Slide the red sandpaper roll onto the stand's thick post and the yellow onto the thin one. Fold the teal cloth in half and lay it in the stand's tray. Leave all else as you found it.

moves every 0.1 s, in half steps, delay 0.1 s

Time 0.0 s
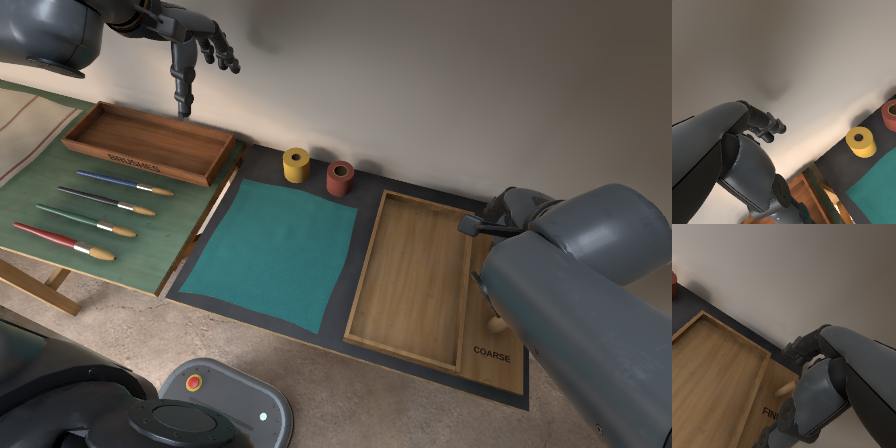C559 R558605307500600500537500593096t517487622i529606624m506607625r482607621e524508214 L453588364500600500463500407096t517513622i529394623m506393625r482393621e357565352

hold
B496500494
B487500479
R500498494 B477501460
L500494489 B470501448
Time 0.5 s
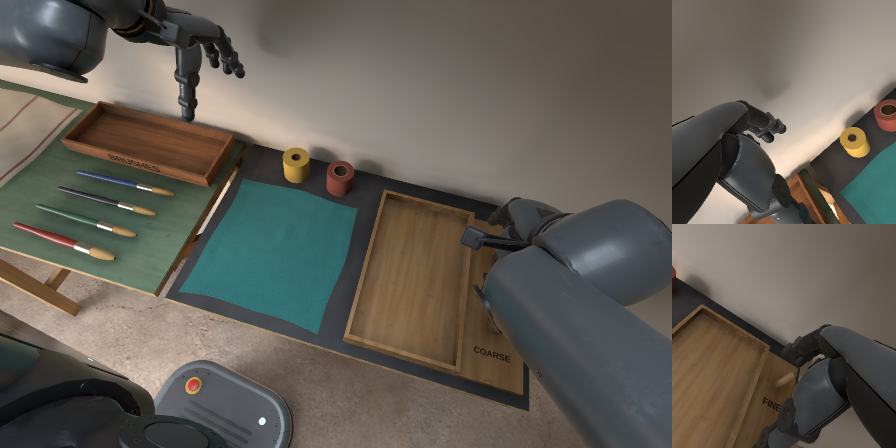C559 R559606296500600499542501591096t517487622i529606623m506607625r482607621e520508203 L458588358500600499458499409096t517513622i529394623m506393625r482393621e361565351

B470502449
B476501461
B488500481
hold
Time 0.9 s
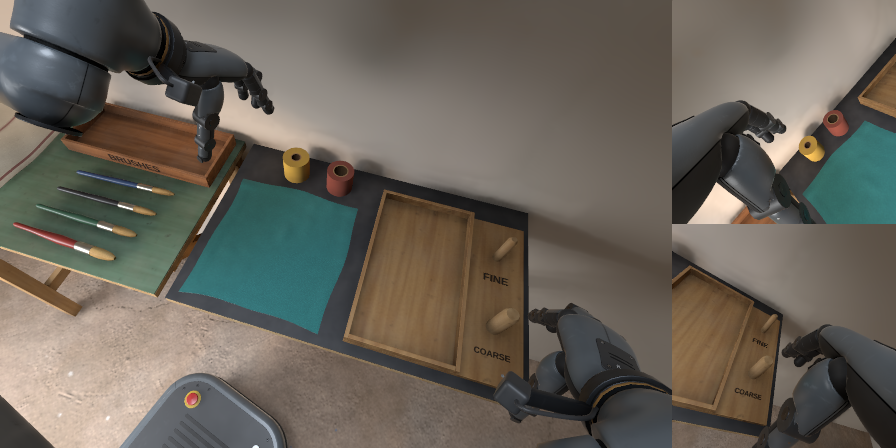C559 R560605265500600501553499585096t517487622i529606623m506607625r482607621e510508182 L467587340500600501447500415096t517513622i529394623m506393625r482393621e371565348

R501504516 L501508516
hold
hold
hold
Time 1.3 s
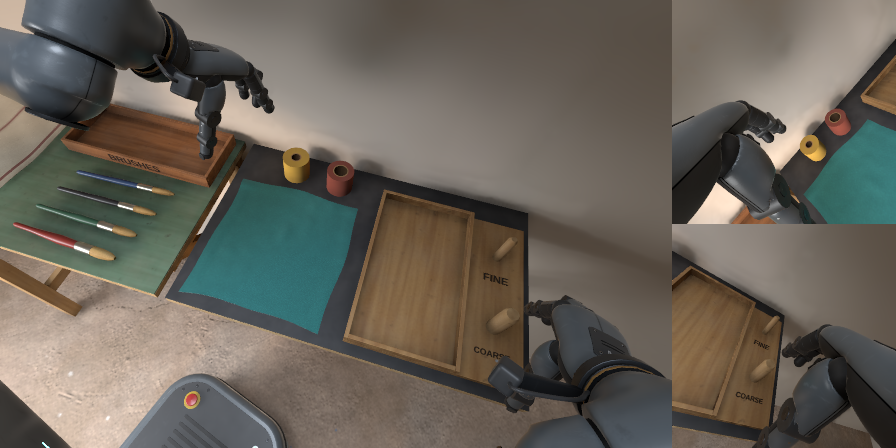C559 R560606270500600500552500585096t517487622i529606623m506607625r482607621e511508183 L466588343499600500448499415096t517513622i529394623m506393625r482393621e370565348

hold
hold
hold
hold
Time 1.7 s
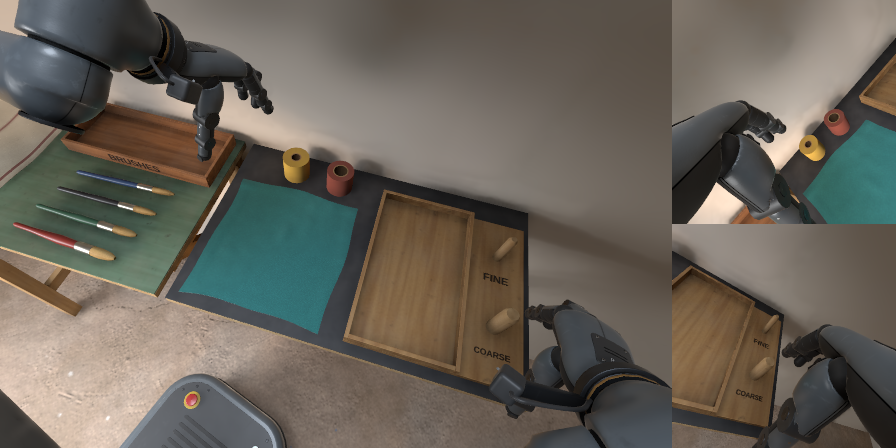C559 R560606269500600500553500585096t517487622i529606623m506607625r482607621e510508183 L466588343500600500448499415096t517513622i529394623m506393625r482393621e370565348

R492500507500492500500t500501500i500499500m500499500r500499500e508512493 L489498501500508500500t500499500i500501500m500501500r500501500
R482502519501484498500t500506502i499494501m500493500r501493500e517522488 L477498507500516500500t500494502i499506501m500507500r501507500
R472504536502476497500t500511502i499489501m500488500r501488500e523526493 L462500513500524500500t500489501i499511501m500512500r501512500
R466504547501470496500t500515501i499486501m500488500r501489500 L453502519500530500500t500491501i499507501m500512500r501512500
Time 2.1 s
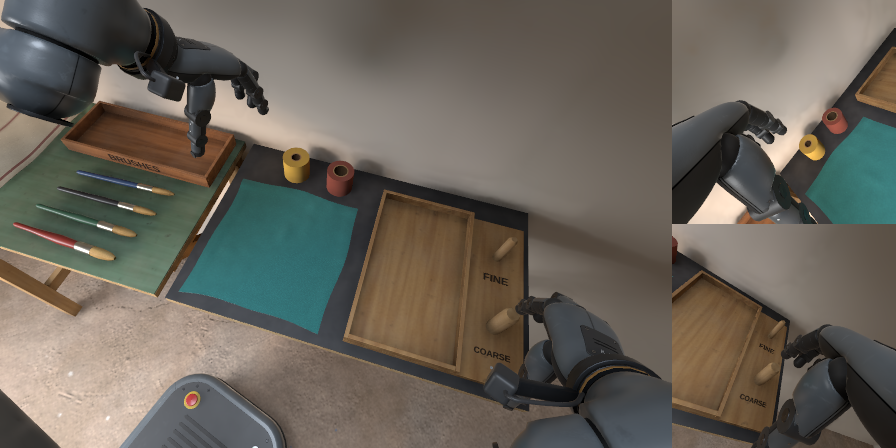C559 R557606273501600501543499590091t517492623i528599625m506600625r483600621e514512181 L462587344499600500438500421091t517507623i528401625m506400625r483400621e362565347

R464504550501466496500t500513500i499489500m500488500r501489500 L448502521500534500500t500494500i499506500m500505500r500505500
R464504550501464496500t500503500i500498500m500499500r500495500 L447500520500536500500i500501500r500503500
R464506550501464496500t500516500i499490500m500494500r500495500 L448498518500536500500t500492501i500505500m500502500
R462506549501464498500t500502500i500498500m500497500 L448498518500536500500t500498500i500502500
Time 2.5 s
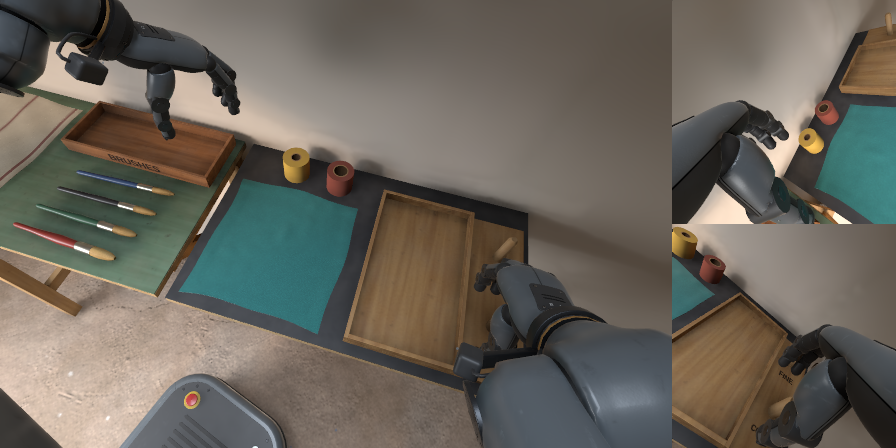C559 R549607284504600502518497598069t517505624i527589625m506592625r484590621e521521182 L450588348500600500420500440078t517500624i528406625m506405625r483407621e343562340

R464506550501464498500t500512499i500494500 L447500520500536500500t500493501i500504501
R462506552501464496500t500494499i500503500 L446502521500536500500t500502500i500499500
R461506553502464494500 L448502521499536502500i500499500e445456457
R463506555501464496500t500493500 L448500521499536502500
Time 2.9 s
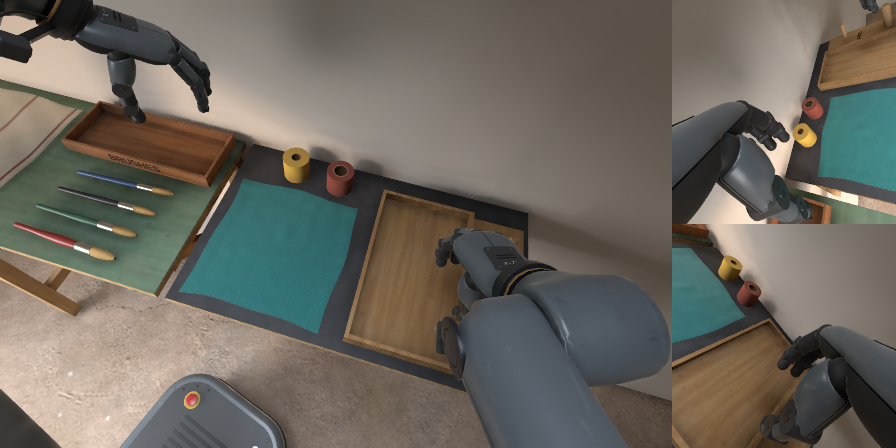C559 R541608295506600504491497599063t517508623i527587625m506588625r484588621e531537184 L439588352500600500406500465074t517498624i528408625m506407625r483407621e328554330

R463506557502464497500e539604535 L448498521500536500500
R463508557502466497500e531598544 L448500518500536500500
R462508562501464496500e527582559 L447500520500536500500
R461508566501464496500e520570572 L446500521499536502500e486476476
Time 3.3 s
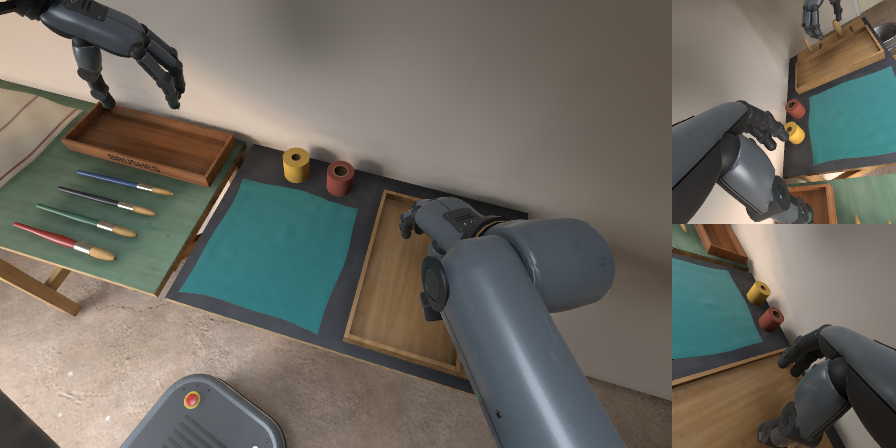C559 R533610308507600507464496593066t517505624i527588625m506588625r484588621e538557195 L427587357500600501400500491075t517499624i528407625m506407625r483407621e321545322

R462510569501464496500 L448500521499534502500e489486484
R462510572501464496500 L453500519500532500500e493492489
R460512575502464497500 L462502513500526500500
R460512581502466497500 L473500509500520500500
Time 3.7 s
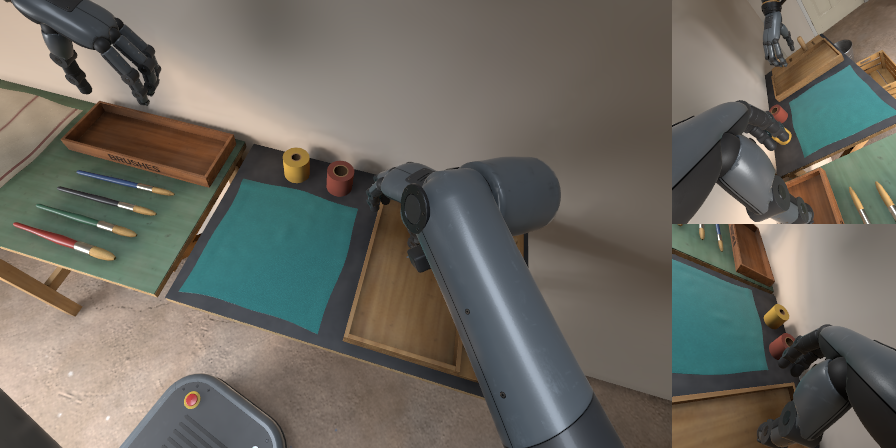C559 R524613326507599510437497578066t517505624i527588625m506588625r484588621e540570214 L417587361501600500401501516075t517499624i528407625m506407625r483407621e319543319

R462512582502466494500 L485500503
R461514583502464494500
R462514582502464497500
R463512583502466497500
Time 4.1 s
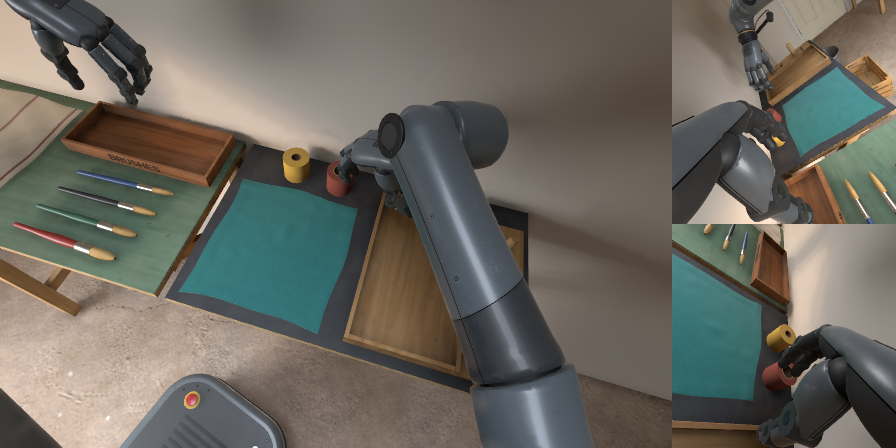C559 R516616342507599513421498561066t517505624i527588625m506588625r484588621e536576237 L416587361501600500402501519075t517499624i528407625m506407625r483407621e319544319

R465510581502466494500
R467510575502468494500 L500500500
R472508559502476497500
R481506541501484498500
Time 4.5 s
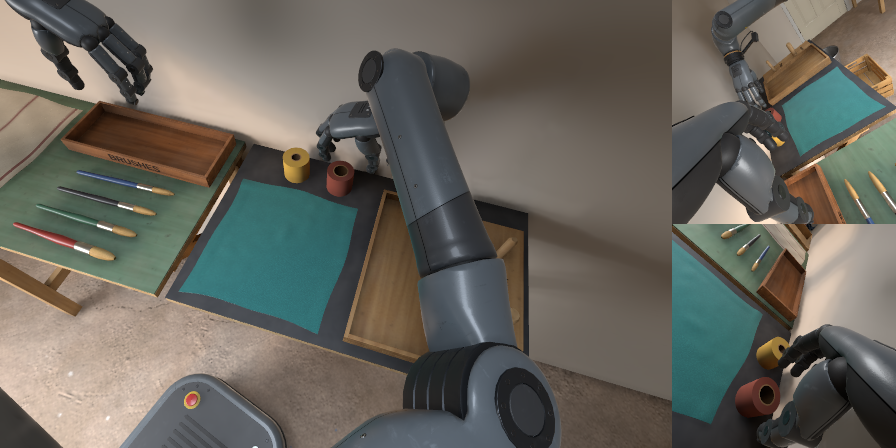C559 R509619359507599515409500541066t517505624i527588625m506588625r484588621e527575257 L415587361500600500402500519075t517499624i528407625m506407625r483407621e319544319

R494502518501492498500
hold
R501500498
hold
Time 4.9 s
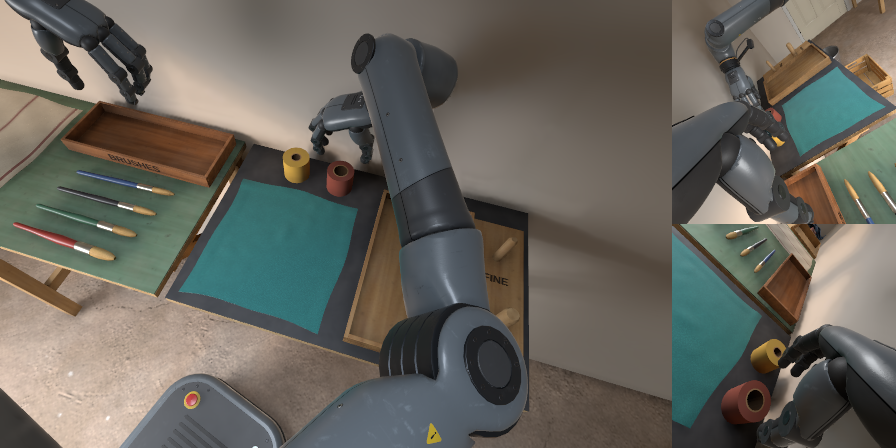C559 R508619361507598516407500537066t517505624i527588625m506588625r484588621e525575260 L416587361500600500402500519075t517499624i528407625m506407625r483407621e319544319

R500502500
R498520503
R498540506
R498556506
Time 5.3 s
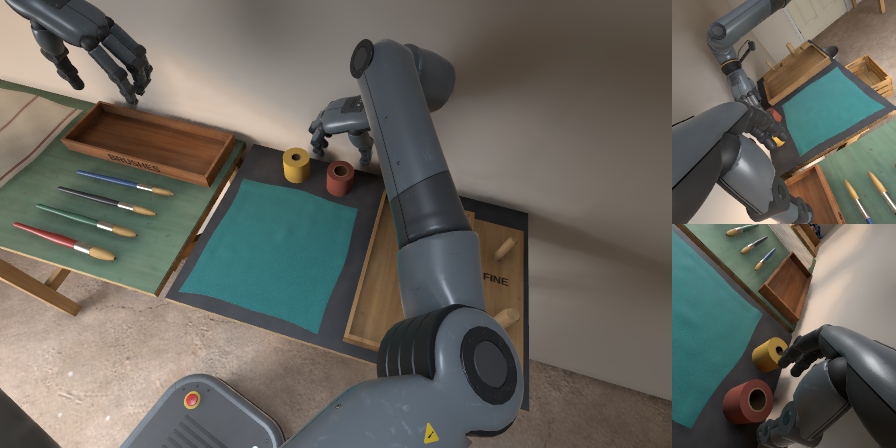C559 R508623362507599516407500538066t517505624i527588625m506588625r484588621e524576261 L416587361500600500402500519075t517499624i528407625m506407625r483407621e319544319

R498564506e488518506
R498558503e489516504
R499544502e490514503
R498524499
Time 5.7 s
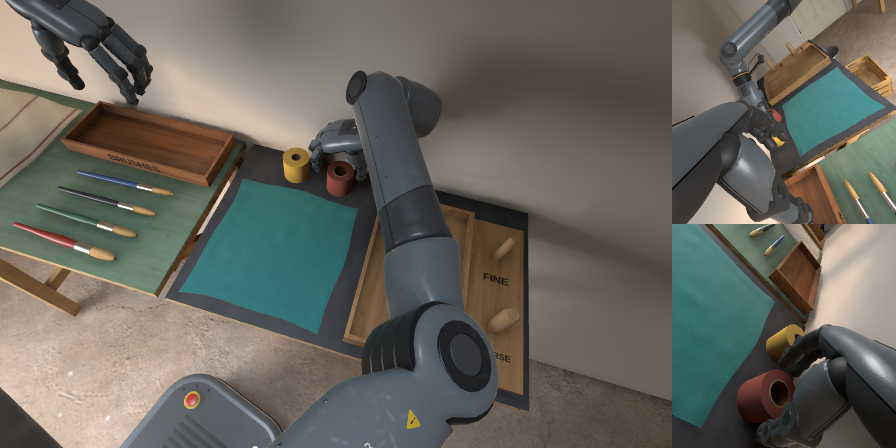C559 R507637363507599516407500538066t517505624i527588625m506588625r484588621e521580262 L416587361500600500402500519075t517499624i528407625m506407625r483407621e319544319

hold
hold
Rt500503500i500498500m500497500r500497500
Rt500509500i499493500m500492500r501492500
Rt500512500i499489500m500488500r501488500
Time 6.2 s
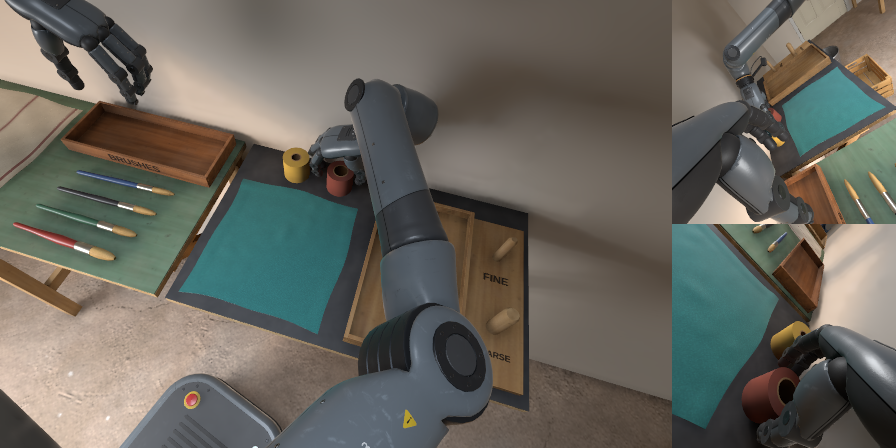C559 R507637363507598516407500538061t517508624i527585625m506585625r484585621e521581262 L416587361500600500402500519075t517499624i528407625m506407625r483407621e319544319

Rt500512500i499489500m500488500r501488500
R500500500t500499500m500493500r501494500
Rt500503500i500499500m500502500r500499500
Rt501511499i500497499m500502499
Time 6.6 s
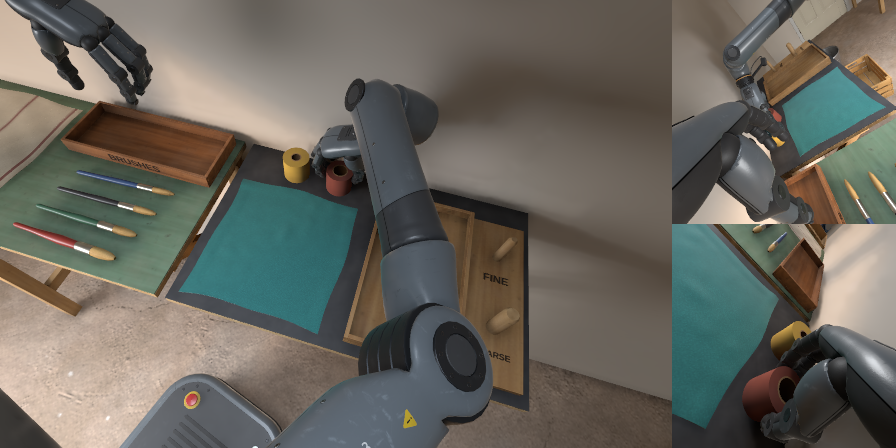C559 R507637363507598516407500538049t516512624i526578625m506576625r485575621e521581262 L416587361500600500402500519075t517499624i528407625m506407625r483407621e319544319

Rt501517498i500495499m500501499
Rt501514498m500498499
Rt502515498i499488499m500493499r500496500
hold
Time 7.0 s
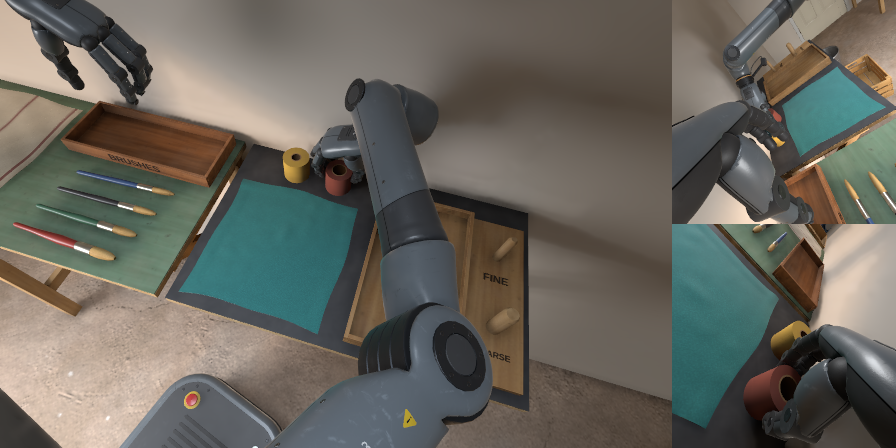C559 R507637363507598516407500538047t516516623i527580625m506579624r485576621e521581262 L416587361500600500402500519075t517499624i528407625m506407625r483407621e319544319

hold
hold
R500480497
R499458494
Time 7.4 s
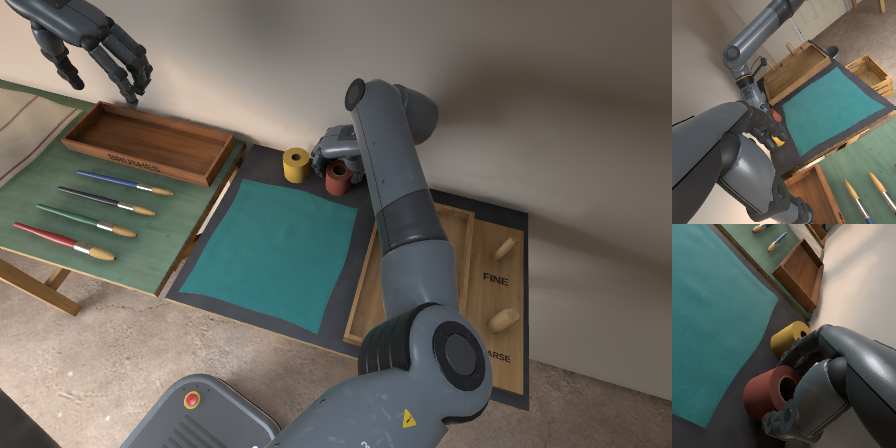C559 R507637362507599516407500538046t516516624i526579625m506577624r485572621e521580262 L416587361500600500402500519075t517499624i528407625m506407625r483407621e319544319

R501432488
R502414481500502500500
R517416465500506500500
R536430450499508502500
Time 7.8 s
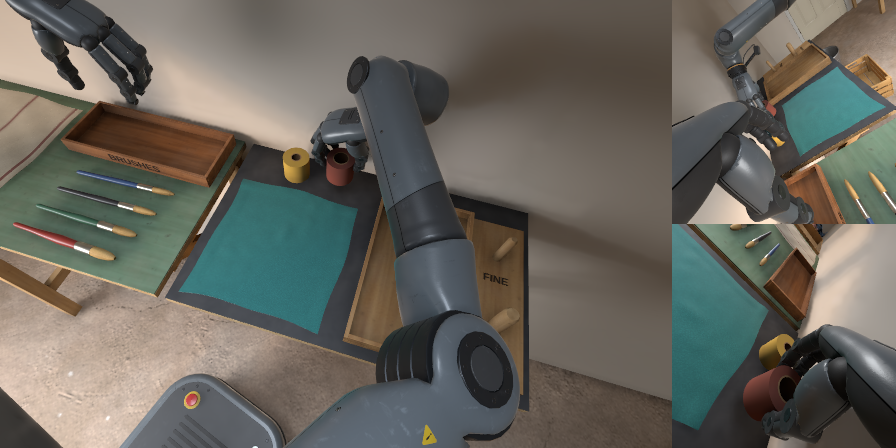C559 R508621360507598516408500539046t516516624i526579625m506577624r485572621e527575257 L416587361500600500402500519075t517499624i528407625m506407625r483407621e319544319

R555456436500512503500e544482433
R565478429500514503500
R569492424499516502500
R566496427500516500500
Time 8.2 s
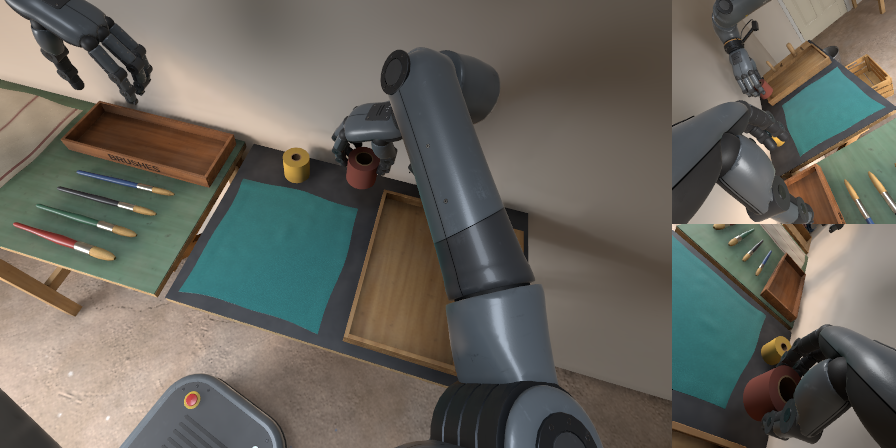C559 R522612343508598516413499549046t517516624i526579625m506577624r485572621e536573240 L416587361500600500402500519075t517499624i528407625m506407625r483407621e319544319

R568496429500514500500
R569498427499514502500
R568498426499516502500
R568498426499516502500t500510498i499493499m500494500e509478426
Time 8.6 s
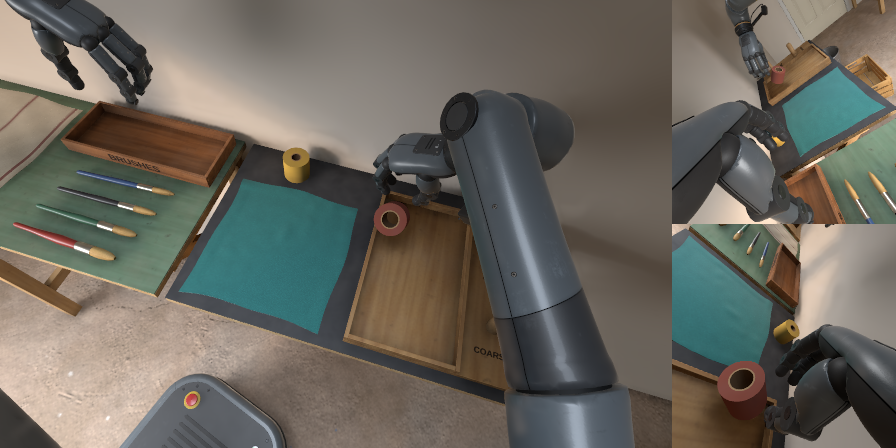C559 R535611329510598515418499557027t518528622i526569624m506573624r485572621e540571222 L416587361501600500402501519075t517499624i528407625m506407625r483407621e319544319

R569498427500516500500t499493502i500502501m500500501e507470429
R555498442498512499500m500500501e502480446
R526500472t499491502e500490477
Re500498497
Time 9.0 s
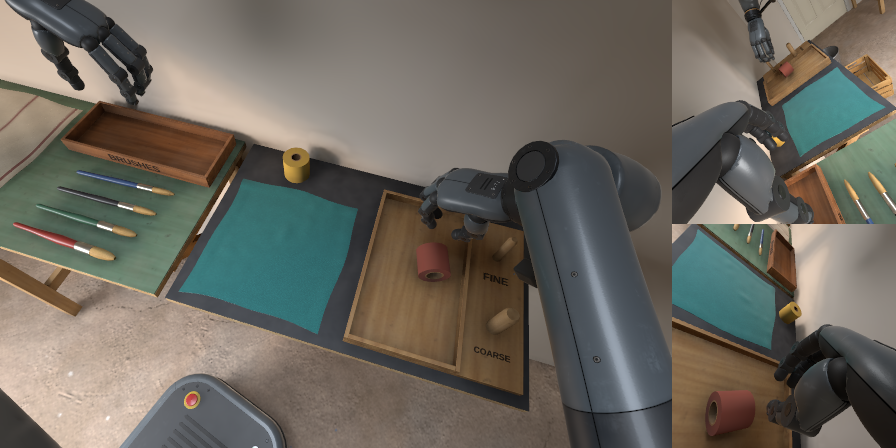C559 R548611315511598514424500565031t517524624i526570625m506571624r485572621e541567211 L416587361500600500402500519075t517499624i528407625m506407625r483407621e319544319

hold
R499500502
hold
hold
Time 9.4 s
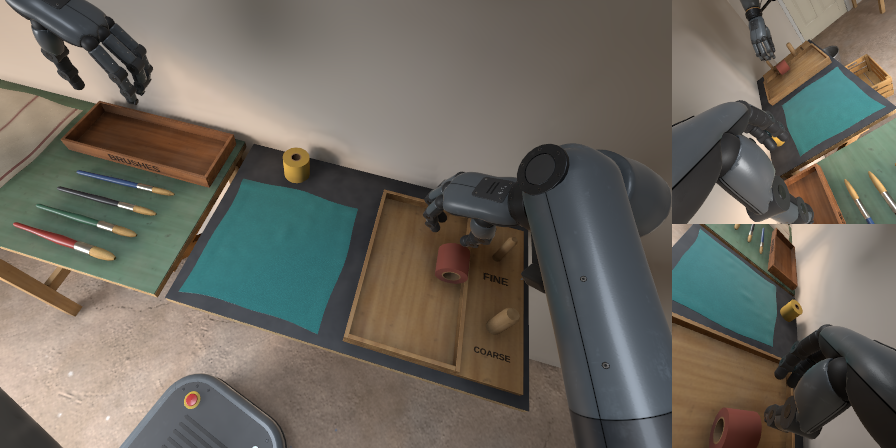C559 R548611315511598513424500565032t517523624i526571625m506571624r485572621e541567211 L416587361500600500402500519075t517499624i528407625m506407625r483407621e319544319

R500504497504496498500t500494500i501506500m500506500r500505500
R502508494508492493500t500489500i501512500m500511500r499511500
R503512490514488488500t500484500i502516500m500516500r499514500
R505518486519484485500t500486500i501513500m500513500r499513500
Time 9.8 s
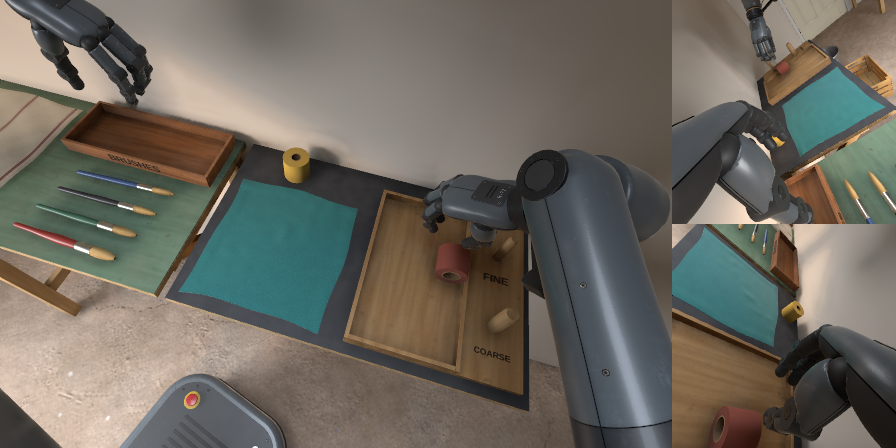C559 R549612315514597518421500562047t517515624i526579625m506579625r485579621e540567208 L416587361500600500402500519075t517499624i528407625m506407625r483407621e319544319

R506520482522480482500
R506522482522478482500
R507522485523478483500
R507522485523480483500
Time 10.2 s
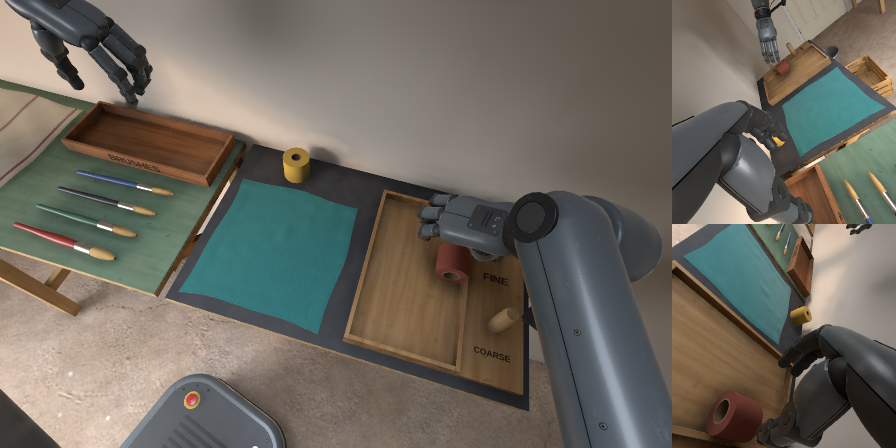C559 R550616312523590536413502549069t517504624i527589625m506589625r484589621e539568200 L416587361500600500402500519075t517499624i528407625m506407625r483407621e319544319

R508524483522480482500
R508526483523480480500
R507530488523480483500
R509536492521480483500
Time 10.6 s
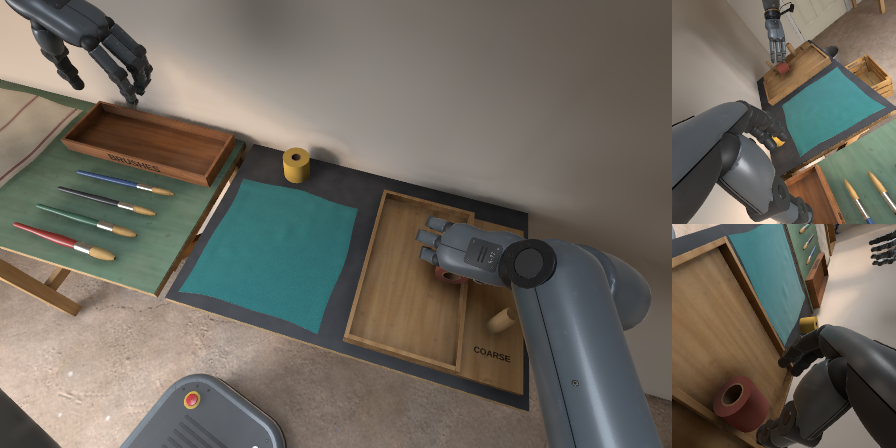C559 R552622309528577557407508535069t517504624i527589625m506589625r484589621e536570193 L416587361501600500402500519075t517499624i528407625m506407625r483407621e319544319

R511544499515486487500
R511548506508492493500e495528506
R510546510504496498500e497526513
R509540512
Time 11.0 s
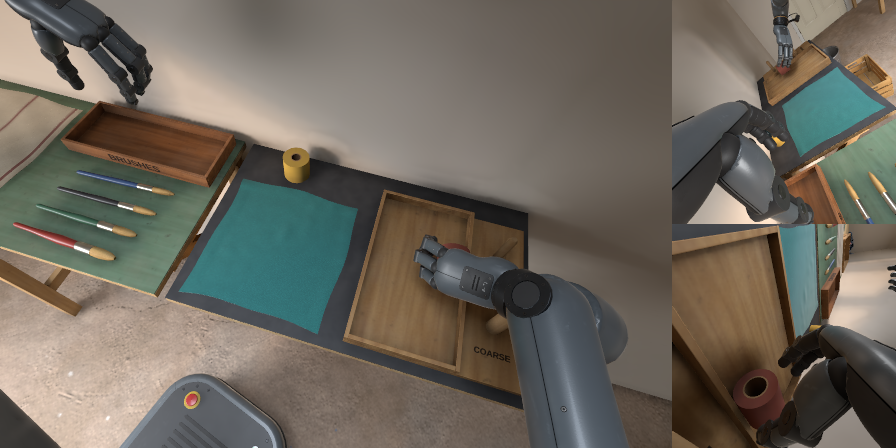C559 R554631309528570565405512528069t517504624i527589625m506589625r484589621e535577193 L416587361500600500402500519075t517499624i528407625m506407625r483407621e319544319

R505526506
hold
R500500500
Rt500503500i500497500m500496500r500497500
